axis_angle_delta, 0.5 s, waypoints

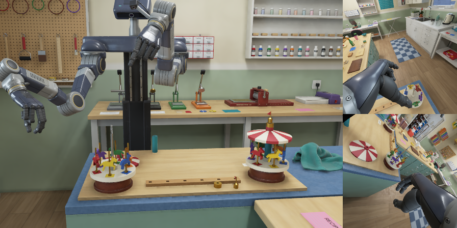R 586 -356 190, 14 -3 -99, 49 87 5, 23, tips 15 28 124, 24 66 125, 6 66 125, -10 41 66, -21 39 59. L 667 -4 428, 0 -49 -87, -100 1 0, 70, tips 15 11 123, 15 -105 124, 6 -43 74, -10 -41 66, -21 -39 60. Base. Camera 1675 20 470, -97 10 -21, 10 99 1

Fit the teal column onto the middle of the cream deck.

right position: -4.5 9.5 -1.2; rotation: 0.39 0.42 -0.82 4.0; gripper: 4.1; thumb: 0.0 -0.9 0.0; index: 0.0 1.0 0.0; middle: 0.0 1.0 -0.1; ring: 0.0 0.0 -0.1; little: 0.1 0.0 -0.1
left position: 1.5 4.6 -8.9; rotation: 0.70 -0.11 -0.70 14.0; gripper: 3.2; thumb: 0.0 -2.7 0.1; index: 0.0 2.6 0.1; middle: 0.0 0.0 0.0; ring: 0.0 0.0 0.0; little: 0.0 0.0 0.0
base: 0.0 0.0 0.0
